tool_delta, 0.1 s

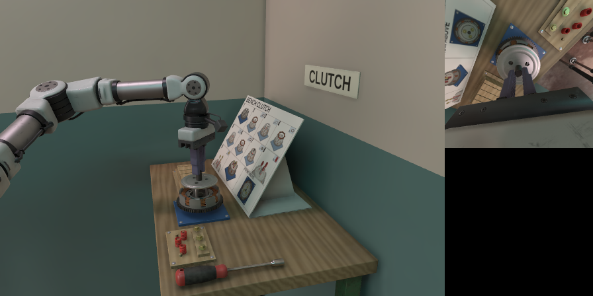R -72 333 841, -1 100 -1, -47 -2 -88, 15. Base. Camera 464, -1 31 95, 100 2 0

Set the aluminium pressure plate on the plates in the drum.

R498498506500500500485 B500500500
